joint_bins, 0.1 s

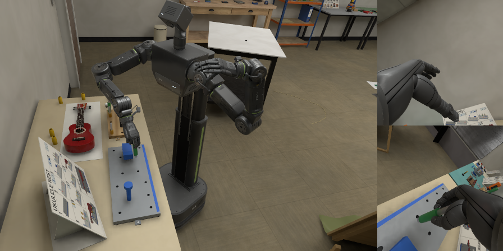R joints 75 12 -91 93 72 -50 5, 450 132 997, -1 -1 -100, 23 97 -1, 12, tips 13 27 105, 20 52 105, 6 51 106, -9 36 47, -18 35 43. L joints -1 63 74 120 115 -74 19, 312 383 1432, 56 -63 -53, -67 4 -75, 81, tips 13 10 103, 18 -89 104, 3 -90 105, -11 -90 102, -24 -88 86. Torso joints 821. Base. Camera 1039 948 1844, -62 -52 -58, -69 72 9

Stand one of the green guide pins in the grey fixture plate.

125 123 125 120 125 132 128 1 128 128 128 128 128 128 128 128 128 128 128 128 128 128 128 128 127 128 129 128 128 128 255 128 128 128 128 128 128 128 128 128 128 128 128 128 128 128 129 128 128 128
